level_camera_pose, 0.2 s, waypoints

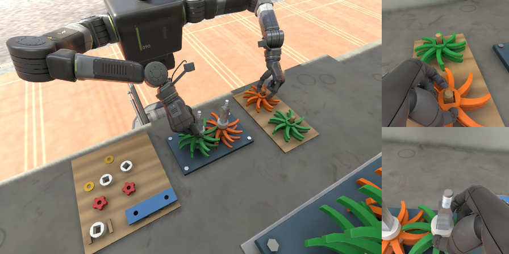R 18 520 379, 49 87 10, 19 1 -98, 21, tips 16 22 124, 15 72 125, 7 45 63, -10 43 56, -22 41 51. L 308 580 612, -40 87 -30, -60 0 80, 20, tips 15 -22 124, 16 -71 125, 7 -44 70, -10 -40 62, -21 -39 56. Base. Camera 626, -1 80 60, 100 1 0
R504630345549587510519501402021t500500500i500500500m500500500r500500500l500500500 L577645403460587470440500580020t500500500i500500500m500500500r500500500l500500500 B500500500

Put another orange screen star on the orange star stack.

R504630345549587510519500402022t500499500m500499500 L577637403460587470440500580005t501482495i502519495m500500498r500500498l500500498
